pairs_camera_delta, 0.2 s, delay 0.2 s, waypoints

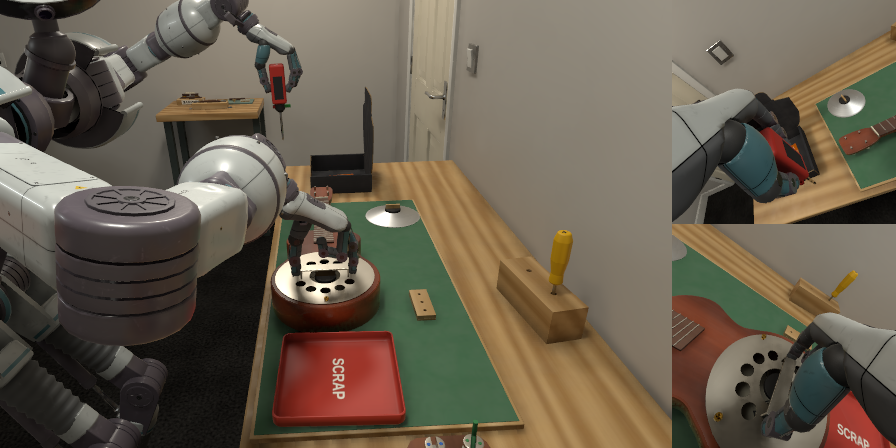R -21 84 967, 2 91 42, 100 -4 3, 61, tips 22 2 154, 21 112 155, 9 54 84. L -161 -394 1393, 2 91 42, -99 8 -11, 36, tips 21 -26 153, 29 -82 155, 6 -83 154. Base. Camera 585, -2 -90 -43

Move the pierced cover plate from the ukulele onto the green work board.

R: position x=+0 y=-7 z=-3 rotation rx=+0.3 ry=+0.1 rz=-0.2 grip=-15 thumb thumb_x=+0 thumb_y=+23 thumb_z=+0 index index_x=+2 index_y=-24 index_z=+0 middle middle_x=+0 middle_y=+1 middle_z=-4 | L: position x=+0 y=-1 z=+0 grip=-14 thumb thumb_x=+2 thumb_y=-26 thumb_z=-6 index index_x=+0 index_y=+17 index_z=-5 middle middle_x=+1 middle_y=+10 middle_z=-4 | base forward=+0 left=+0 turn_left=+0.0
